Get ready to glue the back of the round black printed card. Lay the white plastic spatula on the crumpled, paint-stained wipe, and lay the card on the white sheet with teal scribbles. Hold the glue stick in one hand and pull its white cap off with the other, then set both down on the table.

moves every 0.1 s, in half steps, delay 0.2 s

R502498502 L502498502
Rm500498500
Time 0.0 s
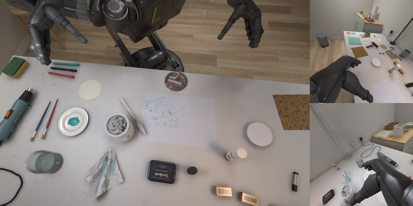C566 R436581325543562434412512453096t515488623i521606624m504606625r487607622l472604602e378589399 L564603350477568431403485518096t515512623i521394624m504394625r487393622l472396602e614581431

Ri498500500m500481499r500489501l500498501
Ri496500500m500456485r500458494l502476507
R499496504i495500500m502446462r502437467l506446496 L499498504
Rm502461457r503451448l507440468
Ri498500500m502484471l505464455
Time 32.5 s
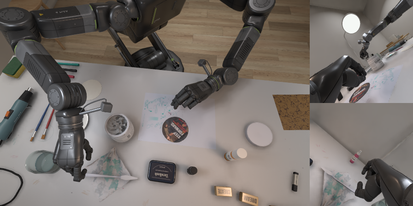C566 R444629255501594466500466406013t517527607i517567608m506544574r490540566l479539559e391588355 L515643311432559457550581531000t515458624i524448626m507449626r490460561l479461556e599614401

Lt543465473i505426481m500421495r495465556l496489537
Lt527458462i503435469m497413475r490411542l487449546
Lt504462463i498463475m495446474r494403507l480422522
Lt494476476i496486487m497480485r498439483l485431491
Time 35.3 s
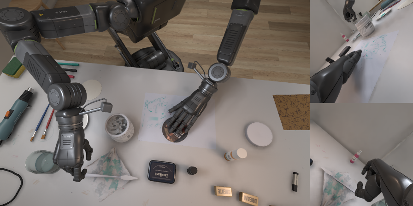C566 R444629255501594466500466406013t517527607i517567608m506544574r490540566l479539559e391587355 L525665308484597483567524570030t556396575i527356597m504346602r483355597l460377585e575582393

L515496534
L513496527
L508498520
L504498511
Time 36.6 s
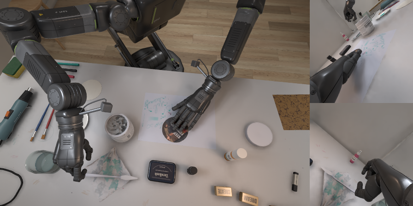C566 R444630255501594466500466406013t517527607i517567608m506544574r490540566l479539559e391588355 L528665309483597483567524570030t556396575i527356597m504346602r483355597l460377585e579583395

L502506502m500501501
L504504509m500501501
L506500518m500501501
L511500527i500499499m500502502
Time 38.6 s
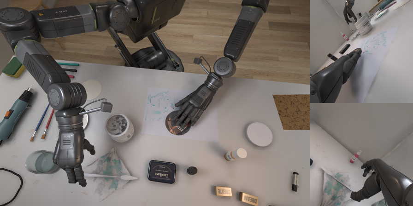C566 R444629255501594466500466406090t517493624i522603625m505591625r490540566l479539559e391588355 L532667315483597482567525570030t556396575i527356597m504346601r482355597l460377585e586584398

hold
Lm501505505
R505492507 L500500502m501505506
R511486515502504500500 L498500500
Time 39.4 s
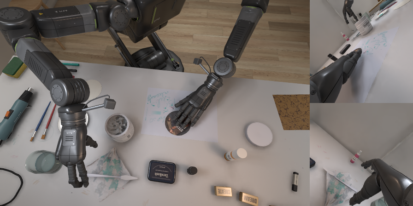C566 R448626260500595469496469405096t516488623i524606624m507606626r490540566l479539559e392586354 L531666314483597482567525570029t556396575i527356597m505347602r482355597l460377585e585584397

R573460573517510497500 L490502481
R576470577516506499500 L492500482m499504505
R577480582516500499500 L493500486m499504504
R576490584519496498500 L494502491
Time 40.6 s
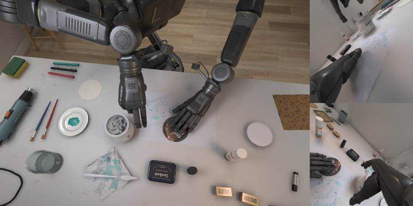C566 R487626302500600499507499400096t516488623i524606624m507606626r490540566l479539559e410564351 L529666308483597482567525570030t556396575i527356597m504347602r482355597l460377585e580586394

R508576500
R503576496
R501568496
R500560498500500500500
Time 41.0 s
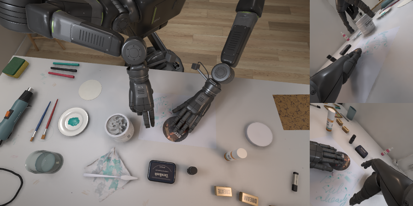C566 R489640304500600501510501401096t516488623i524606624m507606626r490540566l479539559e413566345 L529666308483597482567525570030t556396575i527356597m504347602r482355597l460377585e580586394

R500548500
R500538500
R500530502
R500522502
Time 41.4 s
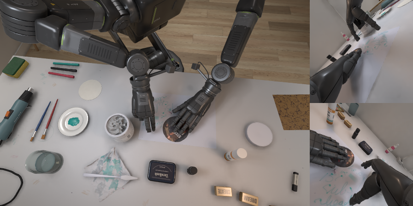C566 R489650303500600501510501401096t516488623i524606624m507606626r490540566l479539559e415569342 L529666308483597482567525570030t556396575i527356597m504347602r482355597l460377585e580586394

R502514502
R502508502
Lm500504505
hold
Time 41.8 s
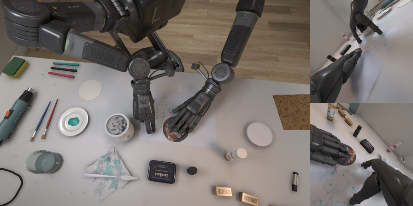C566 R489654303500600500510500401096t516488623i524606624m506606625r490540566l479539559e416570340 L529666308483597482567525570029t556396575i527356597m504347602r482355597l460377585e580586394

R500504502
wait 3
R499506504500498500500 Lm501504504
hold
R499506504498500500500 L501500504m501505505
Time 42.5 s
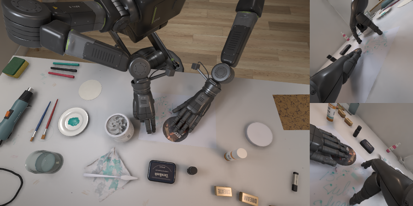C566 R489654303500600500510500400096t516488623i524606624m506606625r490540566l479539559e417570339 L529666308483597482567525570030t556396575i527356597m504346602r482355597l460377585e580586394

L505500513
R499506504t499500500m501501500 L509500524
L511500533
L513500535
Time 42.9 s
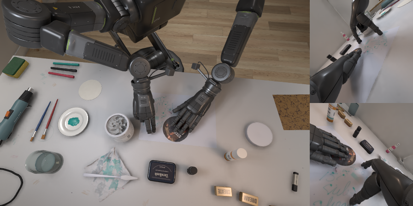C566 R489654303501600498510498401096t515488623i524606624m506606625r490540566l479539559e416571339 L529666309483597482567525570030t556396575i527356597m504346601r482355597l460377585e580586394

L515500536
L515500536
Rm500501500 L514500532
Rt500499500 L511500525
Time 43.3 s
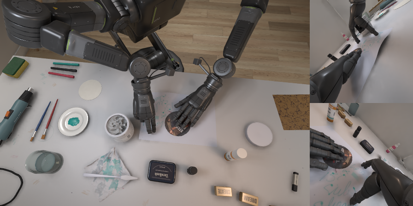C566 R490654303501600498510498401096t515488623i524606624m507606625r490540566l479539559e416571339 L532666315483597482567525570030t556396575i527356597m504347602r482355597l460377585e587583399

L507500516
hold
Rm499502501 L501500504
Lm500505505
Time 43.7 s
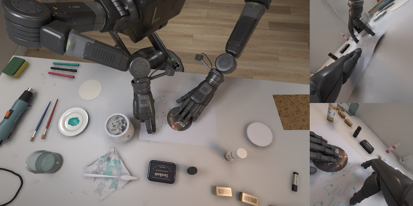C566 R490654303501600498510498401096t515488623i524606624m507606625r490540566l479539559e416571339 L533666319483597482567525570030t556396575i527356597m505347602r482355597l460377585e589583401

Rm499502500
L501500506m500504505
Rt501498499 L504500511m500505506
L508500522m500504505e505490507
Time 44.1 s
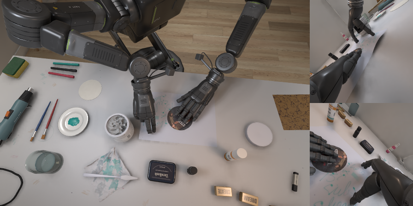C566 R490654303501600498510498401096t515488623i524606624m506606626r490540566l479539559e416571339 L534666320483597482567525570029t556396575i527356597m504347602r482355597l460377585e589582401

L515500534e513486515
L521500545e522484523
L524500550e529484529
Rt501497499m499503500e503500496 L525500554500502500500m500504504e528486530
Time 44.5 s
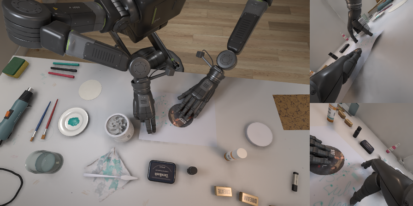C566 R490654303501600498510498401096t515489623i524606624m506606625r490540566l479539559e416571339 L536666325483597482567525570030t556396575i527356597m504347602r482355597l460377585e593580404

L525500554e530488533
Re499510496 L525500554502502498500m501503503
L526500552
L524500552502502498500
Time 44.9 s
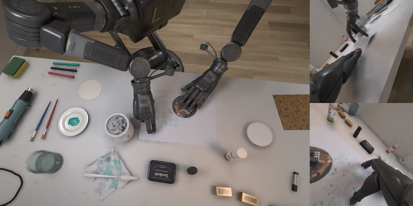C566 R490654303501600498511498401096t515487622i524606624m506606625r490540566l479539559e416571339 L540666335483597482567525570029t556396575i527356597m504347603r482355597l460377585e599578411

L523500554
L523500554
Rt501498499 L525500554
L526500552
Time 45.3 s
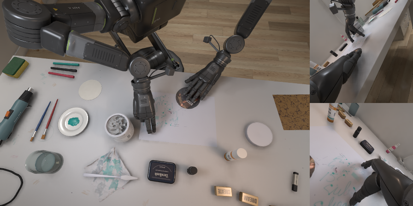C566 R490654303501600497511497401096t515487622i524606624m506606625r490540566l479539559e416572339 L545666345483597482568525569029t556396575i527356597m504347602r482355597l460377585e605578419

Rt500497498 L526500552502502500500m500503503
Rm500503500 L524502552
L524502552e515486538
Rt500502502m500501500 L524500550500502498500m500502503e509484535
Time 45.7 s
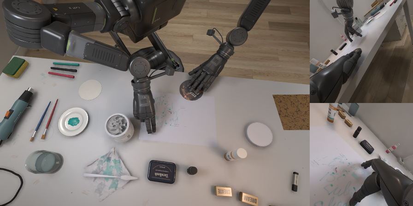C566 R490655303501600497511497401096t515485621i524606624m506607625r490540566l479539559e416572339 L549666353482597482568525569029t556396575i527356597m504347603r482355597l460377585e610578425

Rt500504503 L521500547e509484535
L518500543e511492533
Rt500505502m500499500 L515502536e509496526
Rt500506502m500498500 L513500527m501504504e506494522
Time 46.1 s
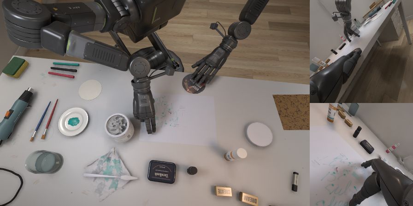C566 R490655303501600498510497401096t515484621i524606624m506609625r490540566l479539559e416571339 L554666363482597482569525568030t556396575i527356597m504346602r482355597l460377585e614576435

Rt500506502 L510500521e503494515
Rt501507502m500497501 L505500513m501503503e499494506
Rt501507502m500497501 Le498496500
Rm500496501
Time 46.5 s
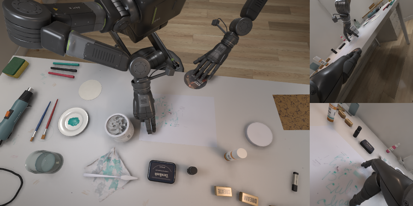C566 R490655303501600498510498401096t515486622i524606624m506609624r490540566l479539559e416571339 L556666367482597482569525568029t556396575i527356597m505347602r482355597l460377585e615575440

Rt501506502
Rm500495502
Rt501506502
Lm500503503
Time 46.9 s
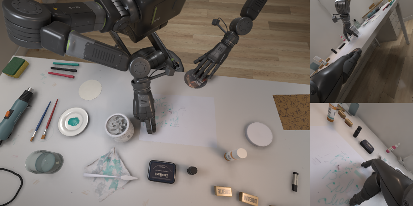C566 R490655303501600498510498401096t515487623i524606624m506608625r490540566l479539559e416571339 L556666368482597482569525568030t556396575i527356597m505346602r482355597l460377585e615575440

Rm500495501
R498504502 L500500502
R498498502m499495501 L501500506
R498488502m499495501 L502498511
R497474504 L501498515
R499458504t500501500m500499500 L501498515
R499446504t499497499m501503499 L501498513
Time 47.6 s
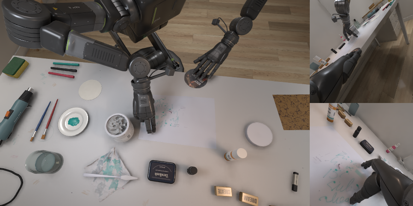C566 R489654303500600498510498401096t516491624i524606624m506604626r490540566l479539559e416571340 L556666368482597482569525568030t556396575i527356597m504346601r482355597l460377585e616575440

R500434502t499496499 L501494506500502500500
R500422500t500496499 L497484504500502502500
R502416502m500501500 L491474502495502505500
R502412502 L482464506487502514500m500499500
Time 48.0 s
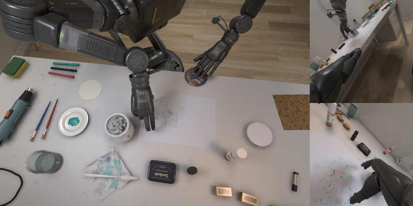C566 R489643303501600498510498401096t515489623i524606624m506605625r490540566l479539559e413567345 L556666370482597482569525568029t556396575i527356597m504348603r482355597l460377585e615574442

R501420504 L476458509479502522500m500498498
R500436502 L469458510476502528500
R500458502 L468456508473502529500m500500499
R500480500 L465458509473504529500m500501500
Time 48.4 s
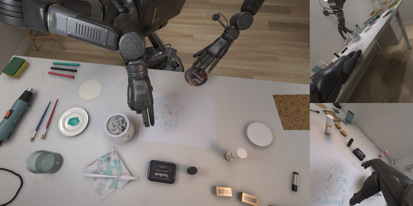C566 R489628303501600498510498401096t515488623i524606624m506606625r490540566l479539559e411563350 L552659371473593474567538564029t556396575i527356597m504348604r482355597l460377585e621582451

L472462508476504528500m500497496
L476470507481502523500
R500498502 L485478505487500516500m500495494
L491488504492500507500
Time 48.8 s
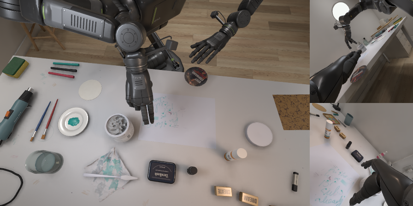C566 R489624303500600498510498401096t515488623i524606624m506606625r490540566l479539559e411562351 L546652371458582462561557555027t556396575i527356597m504352608r482355597l460377585e626596457

hold
Lm500501500
Lm500497496
hold
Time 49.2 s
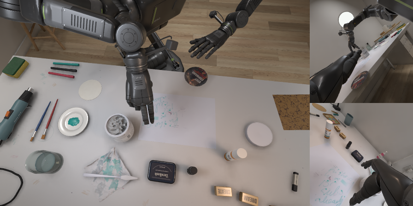C566 R489624303501600498510498401096t515488623i524606624m506606625r490540566l479539559e411562351 L544649372453577457557564552028t556396575i527356597m504350606r482355597l460377585e628603460

hold
Lt501501500i500501501m500497496
Lt515513507i499507508m500501500r500505505l500500501
Lt522540525i499518517m501510508r501535521l501511510
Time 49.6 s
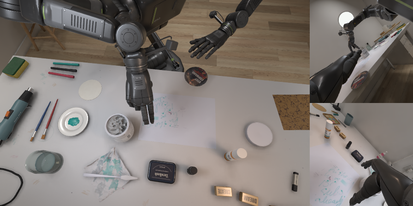C566 R489624303500600498510498401096t515488623i524606624m506606625r490540566l479539559e411562351 L544649371453577457557564552028t556396575i527357597m504350606r482355597l460377585e628603460

Lt506569541i498526521m502526515r505583512l509555518
Lt467586542i498526517m502536514r507594470l517579491
Lt444575524i499516509m501527507r506561451l515563463
Lt452545507i499511505l515524463
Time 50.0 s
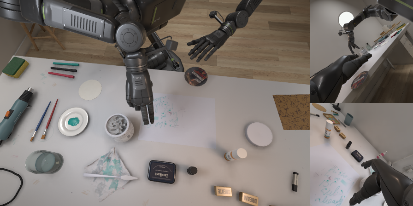C566 R489624303500600498510498401096t515488623i524606624m506606625r490540566l479539559e411562351 L544649371453577457557564552059t573449609i525379617m506371622r486422617l465417604e628603460

Lt478522498m500505500l505503483
Lt492509497r500500494l501501494
Lt494496500i500505502m500507500r500499495l500500496
L500500500498500502500t495488501i500510501m500511500
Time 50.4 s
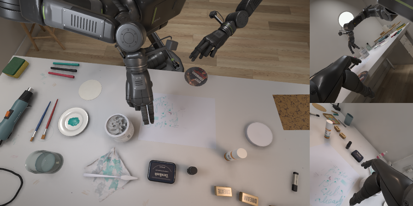C566 R489624303500600498510498401096t515488623i524606624m506606625r490540566l479539559e411562351 L544649371453577457557564552096t521508625i524393624m506391626r490460571l479461564e628603460

L500502500497500505500t497485501i500511501m500511500r500500499
L500504498494500507500t499488500i500511500m500511500
L500504498492500509500t500490500i500511500m500512500
L499506496490500508500t500488500i500511500m500512500
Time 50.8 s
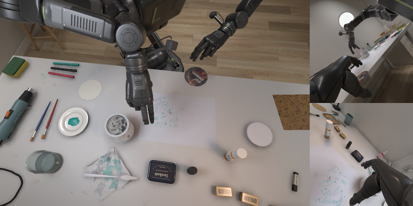C566 R489624303500600498510498401096t515488623i524606624m506606625r490540566l479539559e411562351 L544649371451575456555566551077t515497625i524406626m506404625r490460566l479461560e628606461

L499506496490500510500t500487500i500510500m500512500e502550509
L501506496492500511500t500489500i500511500m500512500
L500506498492500511500t500491500i500511500m500512500
L500506498492500511500t500491500i500513500m500513500
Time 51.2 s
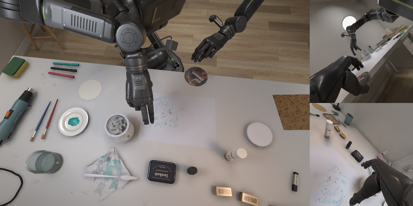C566 R489624303500600498510498401096t515488623i524606624m506606625r490540566l479539559e411562351 L544650370447570452552572547048t515482625i524419626m506420626r490460566l479461560e628614462

L501508496490500510500t500499500i500504500m500503500
L501508496490500510500t501495499i500504499m500503499r500500499l500500499
L499506496490500510500t500497500i500505500m500505500r499500500
L499506496492500511500t500496500m500505500
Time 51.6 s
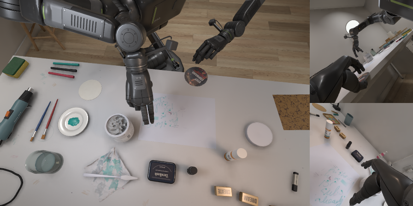C566 R489624303501600498510498401096t515488623i524606624m506606625r490540566l479539559e411562351 L544652369443564448547577543028t515475625i524431626m506432626r490460566l479461560e628619463

L498506498492500511500t500499500i500501500m500501500
L498508498492500511500t500493499i500503499m500503499r500500499
L501508496492500509500t500499500i500502500m500501500r501500500
L499504496492500507500t500497499i500503499m500503499
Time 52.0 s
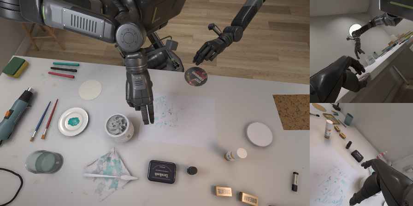C566 R489624303500600498510498401096t515488623i524606624m506606625r490540566l479539559e411562351 L543653368438556444541583538020t515471624i524435626m506435625r490460566l478461559e627627463

L499502496495500505500t500502500i500499500m500500501
L497502495i500499500m500499500
L499502496498500502500
L499500496
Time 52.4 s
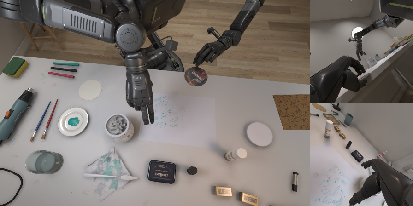C566 R489624303500600498510498401096t515488623i524606624m506606625r490540566l479539559e411562351 L543654367436551442537586534016t515469624i524437625m506437625r491460566l479461559e626630462

L499500496
L499500494
L499500494
L499500496
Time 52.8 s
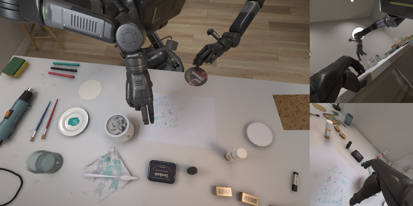C566 R489624303500600498510498401096t515488623i524606624m506606625r490540566l479539559e411562351 L543655365436550442537587533018t515470624i524437625m506436625r491460566l479461559e626631461

L497500495
L497500495
L499500496
L499500496
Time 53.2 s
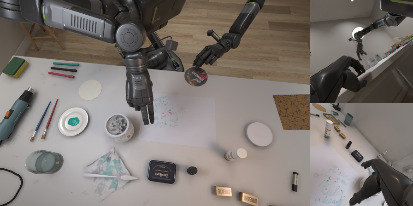C566 R489624303500600498510498401096t515488623i524606624m506606625r490540566l479539559e411562351 L543655364436550442537587533018t515470624i524437625m506436625r491460566l479461559e626632459

L499500496
L499500494
L499502494
L497502493
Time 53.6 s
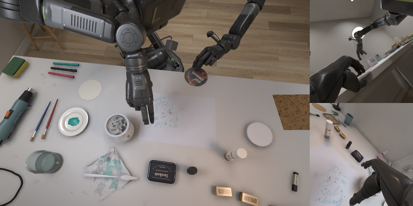C566 R489624303500600498510498401096t515488623i524606624m506606625r490540566l479539559e411562351 L543656363436550442537587533018t515470624i524437625m506436625r491460566l479461559e625632458

L497504493
L499502494
hold
L500500500
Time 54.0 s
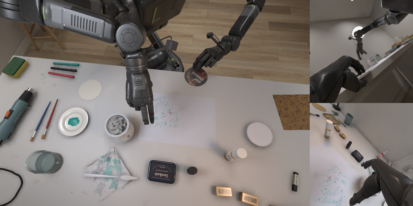C566 R489624303500600498510498401096t515488623i524606624m506606625r490540566l479539559e411562351 L542656361436550442537587533018t515470624i524437625m506436625r491460566l479461559e625633457

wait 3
Lt500497500i500504500m500504500
Lt500496500
Li500505500m500504500
Lt500497500i500505500m500505500
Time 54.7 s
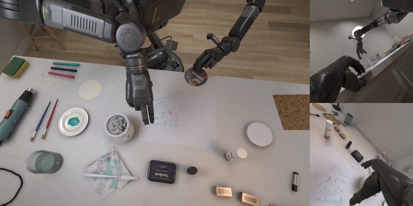C566 R489624303500600498510498401096t515488623i524606624m506606625r490540566l479539559e411562351 L542657361436550442537587533015t515468624i524439625m506438625r491460566l479461559e625633456

Lt500497500i500505500
Lt500497500i500505500m500505500
Lt500496500i500504500m500505500
L500498502t500498499i499502499m500501499
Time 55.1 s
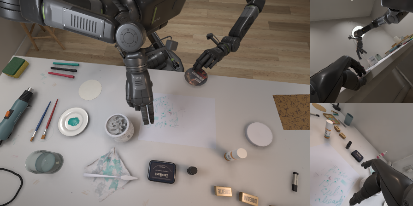C566 R489624303500600498510498401096t515488623i524606624m506606625r490540566l479539559e411562351 L542657361436550442537587533006t515465624i524444626m506443625r491460566l479461559e625633456

Lt501494498i499503498m500503498r499500498l500500499
Lt501490496i498506497m499504497r500500497l501500497
Lr500500497
Li499506498m499505498r500500497l501499497
